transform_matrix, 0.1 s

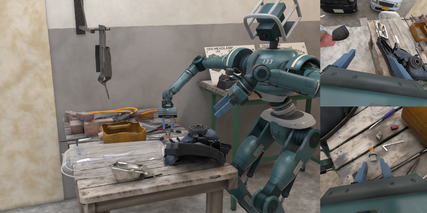R 397 -419 37, 30 53 -79, 87 -49 -1, 36. L 560 261 331, 59 -40 -70, -58 -82 -2, 102. Base. Camera 1352 1289 694, -45 -85 -26, -88 47 -2
right matrix: 0.394 0.870 0.297 0.397 0.688 -0.494 0.532 -0.419 0.609 -0.005 -0.793 0.037; gripper: 0.036
left matrix: 0.563 -0.577 0.592 0.560 -0.414 -0.816 -0.403 0.261 0.716 -0.018 -0.698 0.331; gripper: 0.102
base: 0.000 0.000 0.000

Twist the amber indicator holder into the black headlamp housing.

right matrix: 0.394 0.870 0.298 0.401 0.688 -0.494 0.532 -0.411 0.609 -0.005 -0.793 0.025
left matrix: 0.563 -0.577 0.591 0.561 -0.414 -0.816 -0.403 0.260 0.716 -0.018 -0.698 0.331
